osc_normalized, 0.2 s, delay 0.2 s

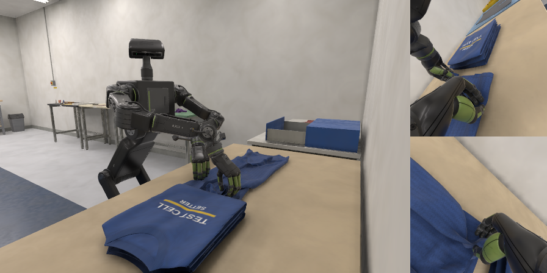R 638 -224 831, -15 -1 -99, 99 5 -15, 21, tips 11 31 123, 21 66 124, 4 68 126, -13 71 121, -27 73 109. L 455 -157 816, 5 -7 -100, -64 76 -9, 4, tips 15 -39 123, 21 -57 124, 4 -58 124, -12 -55 122, -28 -57 109. Base. Camera 1008 -949 1202, -53 82 -21, 84 54 0

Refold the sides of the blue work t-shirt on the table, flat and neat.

[0.000, 0.000, 0.000, 0.000, 0.000, 0.000, 0.26, -0.025, 0.048, 0.008, 0.006, -0.052, 0.006, 0.000, 0.000, 0.000, 0.000, 0.000, 0.000, 0.000, 0.000, 0.000, 0.000, 0.000, 0.000, 0.000, 0.000, 0.000, 0.85, 0.000, 0.000, 0.000, 0.000, 0.000, 0.000, 0.000, 0.000, 0.000, 0.000, 0.000, 0.000, 0.000, 0.000, 0.000, 0.000, 0.000, 0.000]
